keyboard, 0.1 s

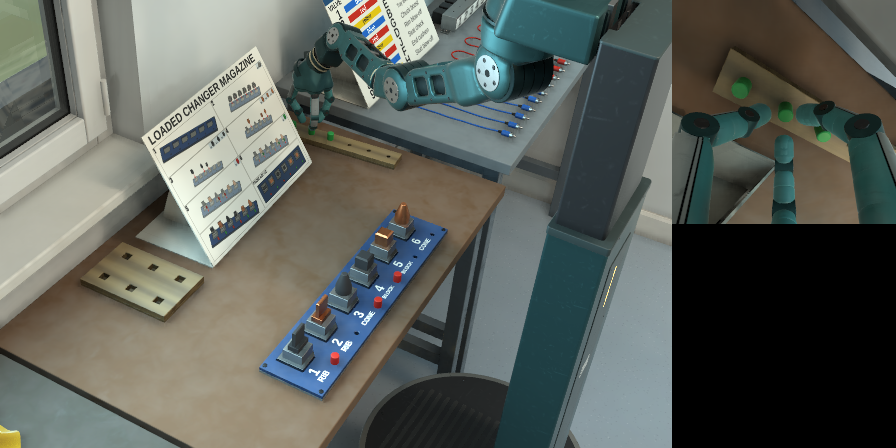R -1 1209 1874, 0 100 0, 93 0 -37, 27, tips 0 -22 152, 18 11 152, -19 11 152. Base. Camera 1264, 3 63 77, 100 -5 0

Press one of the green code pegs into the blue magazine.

> f6 w1
